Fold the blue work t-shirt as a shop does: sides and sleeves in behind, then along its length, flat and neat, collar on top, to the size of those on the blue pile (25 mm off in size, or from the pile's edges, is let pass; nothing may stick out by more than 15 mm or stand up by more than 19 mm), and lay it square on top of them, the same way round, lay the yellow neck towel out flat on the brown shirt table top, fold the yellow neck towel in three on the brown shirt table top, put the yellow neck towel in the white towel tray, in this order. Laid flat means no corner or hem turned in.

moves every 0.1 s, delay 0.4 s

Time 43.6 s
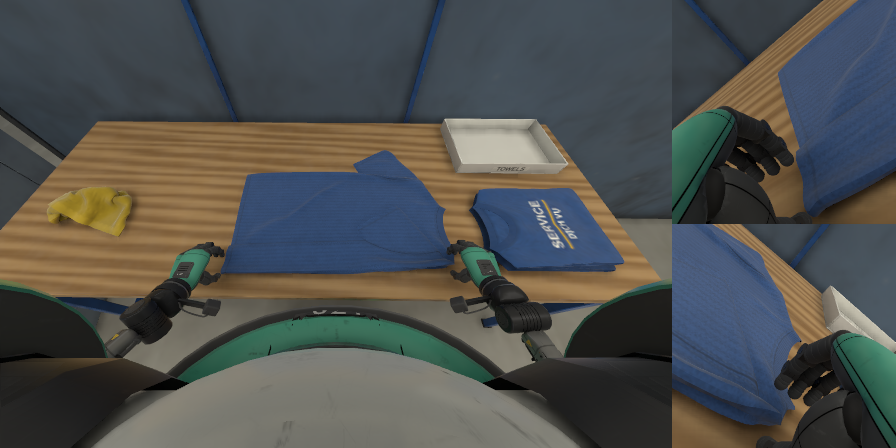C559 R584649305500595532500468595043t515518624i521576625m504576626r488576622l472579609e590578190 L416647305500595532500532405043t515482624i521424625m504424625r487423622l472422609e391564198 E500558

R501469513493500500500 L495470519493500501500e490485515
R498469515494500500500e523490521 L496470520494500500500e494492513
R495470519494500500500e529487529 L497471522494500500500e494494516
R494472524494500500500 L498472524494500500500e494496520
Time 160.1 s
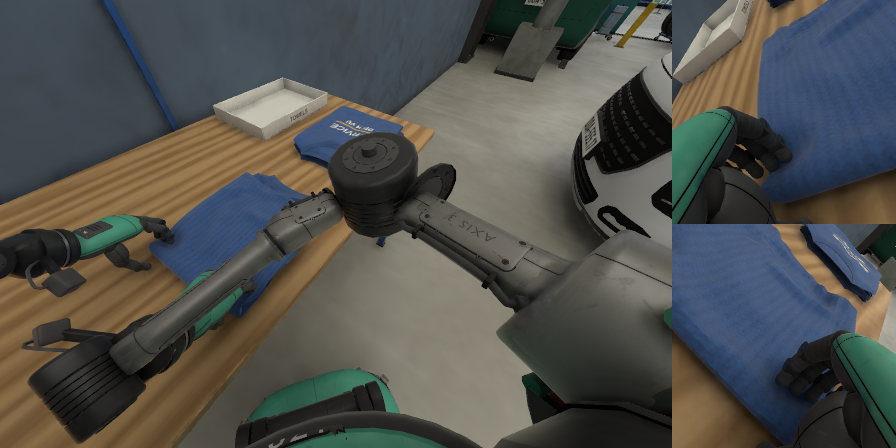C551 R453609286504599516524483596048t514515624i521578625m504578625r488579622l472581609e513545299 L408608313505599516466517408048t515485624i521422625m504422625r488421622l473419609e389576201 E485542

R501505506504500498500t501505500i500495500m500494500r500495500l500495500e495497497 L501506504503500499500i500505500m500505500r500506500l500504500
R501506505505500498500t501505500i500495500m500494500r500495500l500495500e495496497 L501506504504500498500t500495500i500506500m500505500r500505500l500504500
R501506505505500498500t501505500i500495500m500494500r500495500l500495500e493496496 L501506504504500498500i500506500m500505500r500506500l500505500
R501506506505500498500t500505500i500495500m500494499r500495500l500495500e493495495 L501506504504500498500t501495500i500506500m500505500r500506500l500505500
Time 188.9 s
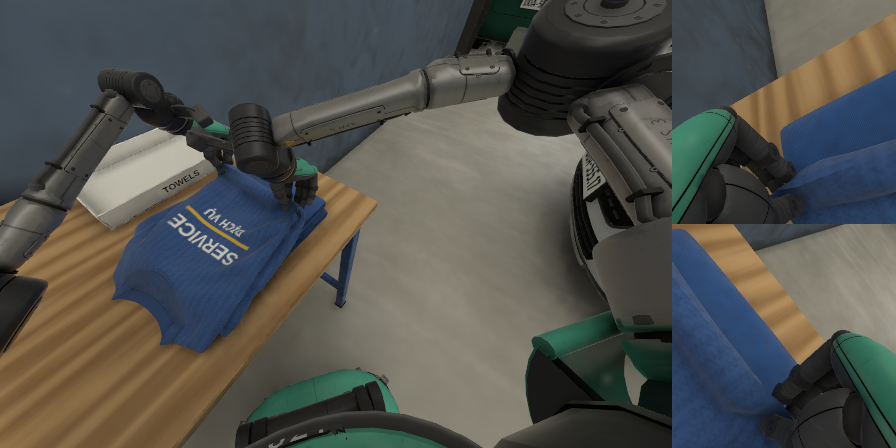C551 R481591336498600493526508596001t519535624i521553626m503549626r487547622l472549609e559518311 L437590365497600493464492407003t514467624i522449626m504449626r487452622l472451610e412561269 E485542

R506505508 L506504508
L503502505
R501500501 L501501502500500500500
hold
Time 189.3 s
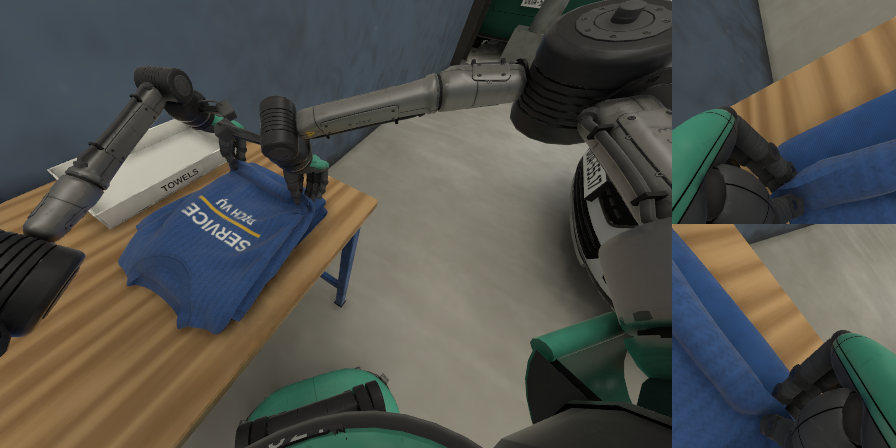C552 R485595343497599487526513596001t519535624i521553626m503549626r487547622l472549609e563520311 L441593372495599488464487408003t514467624i522449626m504449626r487452622l472451610e421556275 E485542

hold
R500500500
hold
hold
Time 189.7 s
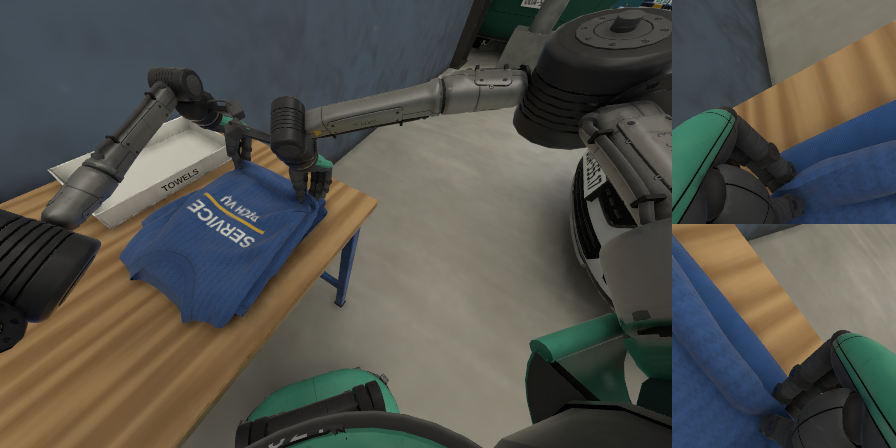C552 R487595344496599487526514596001t519535624i521553626m503549626r487547622l472549609e563520311 L443594373495599487464486408003t514467624i522449626m504449626r487452622l472451610e423555276 E485542

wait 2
R501500502 L501500501
R502501504 L502501503
R504503506 L504502506501500500500
R506503507501500500500 L506503507
R507503508 L507504508501500499500
R507504509501500499500 L506504509
R506505509501500499500 L506504509501500500500
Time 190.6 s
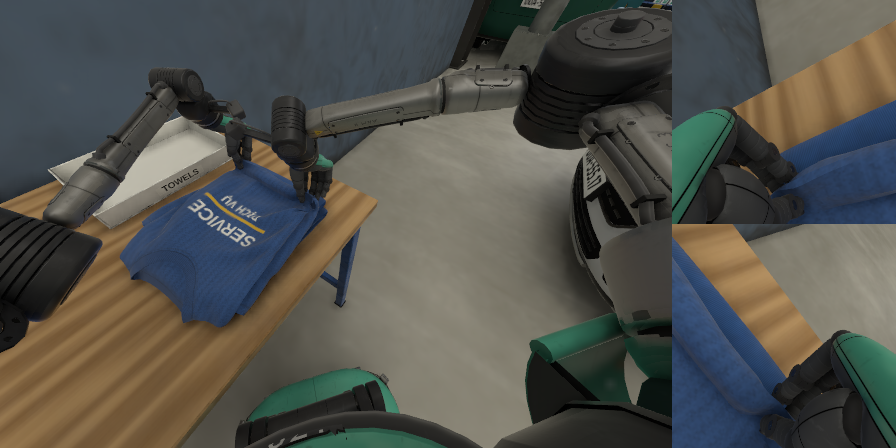C552 R487596345496599487526514596001t519535624i521553626m503549626r487547622l472549609e564521311 L443594374495599488464487408003t514467624i522449626m504449626r487452622l472451610e424555277 E485542

R505504508 L506505509502500500500
R505504507501500500500 L505504508
R504503506 L503504506
R502503504
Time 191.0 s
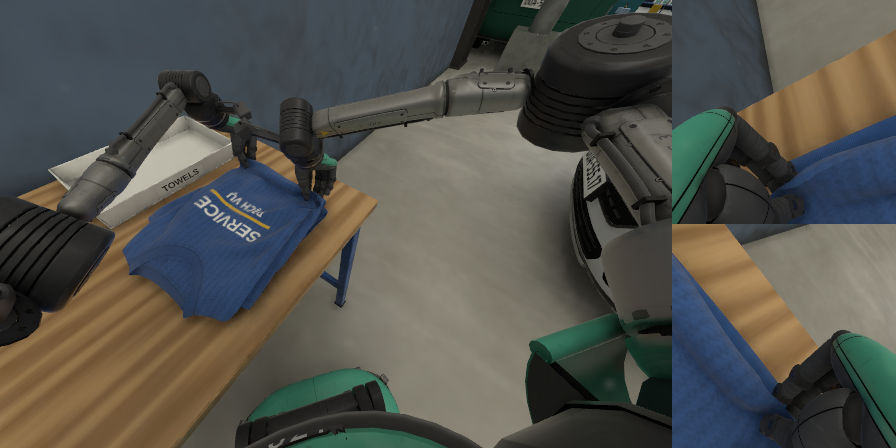C552 R490597349497599488526512596001t519535624i521553626m503549626r487547622l472549609e565522311 L446595378496599489464488407003t514467624i522449626m504449626r487452622l472451610e428552279 E485542

L501504502
hold
R501502501
hold
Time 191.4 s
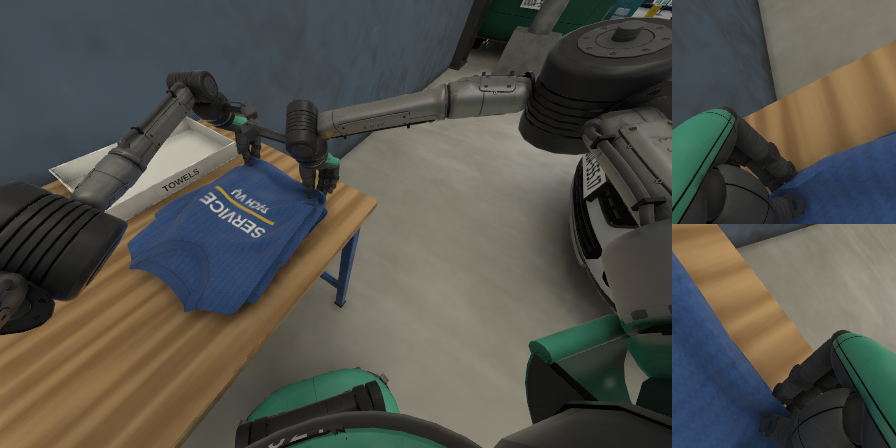C551 R491598351497599489526511596001t519535624i521553626m503549626r487547622l472549609e566522311 L447596380495599490464489407003t514467624i522449626m503448627r487451622l472451610e431550281 E485542

hold
hold
hold
hold
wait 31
